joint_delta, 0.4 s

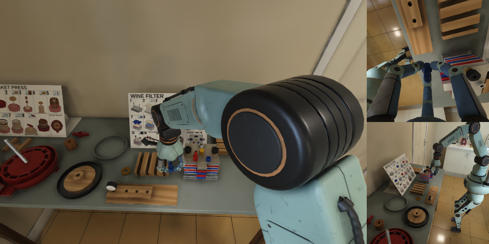R joints -31 28 93 -3 54 76, 447 270 1018, -1 0 -100, 73 -68 -1, 16, tips 0 -17 146, 12 7 147, -15 8 146. Torso joints 304. Base. Head 1 40. Camera 55 212 1567, 77 2 -64, 3 -100 0

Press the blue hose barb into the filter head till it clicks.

R610428524508544473485t500513494i485491491m516490491 B500500500 E500500
